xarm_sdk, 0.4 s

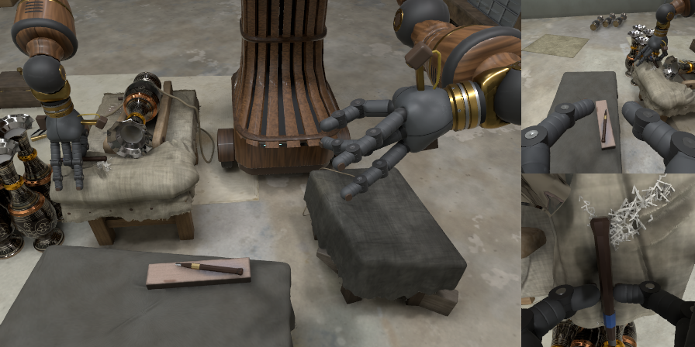R 320 -543 66, 1 0 -100, 100 -3 0, 10, tips 0 -16 128, 23 94 137, 0 12 129, -23 94 137. L 650 -31 369, -16 -94 -32, -98 19 -8, 26, tips 0 23 145, 23 -102 129, 0 -21 147, -23 -102 129. Camera 1058 -163 684, -73 6 -68, 8 100 0
right.set_servo_cartesian([320.0, -543.4, 66.4, 179.7, -0.2, 88.3])
right.set_gripper_position(69)
right.move_thumb(0.0, -16.3, 128.5)
right.move_index(23.0, 93.7, 136.7)
right.move_middle(0.0, 11.7, 128.7)
right.move_ring(-23.0, 93.6, 136.6)
left.set_servo_cartesian([649.7, -31.4, 368.8, -165.8, -71.0, -114.6])
left.set_gripper_position(172)
left.move_thumb(0.0, 22.5, 145.2)
left.move_index(23.0, -102.4, 129.2)
left.move_middle(0.0, -20.7, 146.8)
left.move_ring(-23.0, -102.4, 129.1)

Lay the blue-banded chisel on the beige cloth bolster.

right.set_servo_cartesian([321.5, -542.9, 82.4, 179.8, -0.2, 88.2])
right.set_gripper_position(194)
right.move_thumb(0.0, -22.3, 128.5)
right.move_index(23.0, 103.1, 128.8)
right.move_middle(0.0, 24.1, 130.8)
right.move_ring(-23.0, 102.6, 129.6)
left.set_servo_cartesian([649.8, -31.4, 368.9, -165.7, -71.0, -114.6])
left.set_gripper_position(173)
left.move_thumb(0.0, 22.4, 145.1)
left.move_index(23.0, -101.6, 129.6)
left.move_middle(0.0, -20.8, 146.8)
left.move_ring(-23.0, -102.7, 128.8)
